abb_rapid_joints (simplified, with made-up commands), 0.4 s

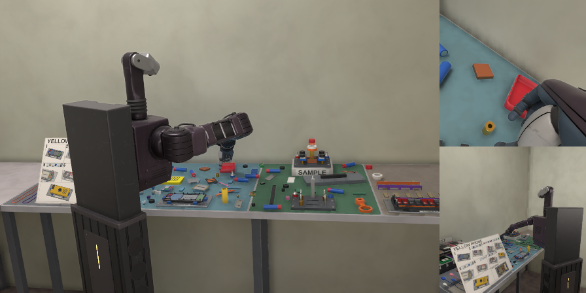R joints 92 4 -115 63 97 -30 30, 591 129 59, -13 19 -97, 82 57 0, 19, tips 13 18 105, 13 61 106, 6 37 63, -8 34 55, -18 33 50. Torso joints 610. Base. Camera -849 -1157 669, 72 64 -26, 65 -75 -5
MoveAbsJ [91.6,3.9,-114.8,63.0,96.9,-30.3,30.5], v10, fine, tool0;
g_MoveTo 18.7;
Set_thumb [12.7,17.6,104.5];
Set_index [12.9,60.9,105.7];
Set_middle [5.7,37.0,62.6];
Set_ring [-8.1,33.8,55.4];
Set_little [-18.3,32.6,50.0];
Set_torso [610.2];
Set_base [0.0,0.0,0.0];

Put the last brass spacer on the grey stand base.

MoveAbsJ [87.8,-0.4,-113.3,56.2,97.4,-30.5,28.0], v80, fine, tool0;
g_MoveTo 18.2;
Set_thumb [12.8,17.0,104.6];
Set_index [12.9,61.1,105.8];
Set_middle [5.7,37.1,62.6];
Set_ring [-8.1,33.7,55.4];
Set_little [-18.1,32.6,50.0];
Set_base [0.0,0.1,0.0];
